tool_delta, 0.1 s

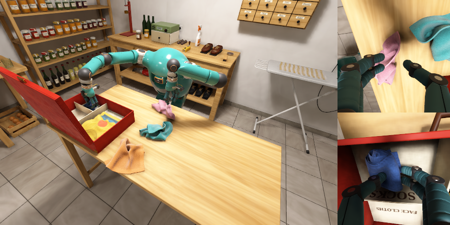R -499 666 874, -12 99 7, 85 14 -51, 27, tips 0 -23 145, 12 22 146, -12 21 147. L 41 575 825, 0 100 1, -65 1 -76, 35, tips 0 27 145, 12 -25 147, -12 -26 147. Base. Camera 714, 3 63 78, 100 -5 0

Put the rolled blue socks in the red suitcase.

R500504498493500500499t500501500i500499499m500500500 L500500500500500500499t500500500i500500500m500500500 B500500500
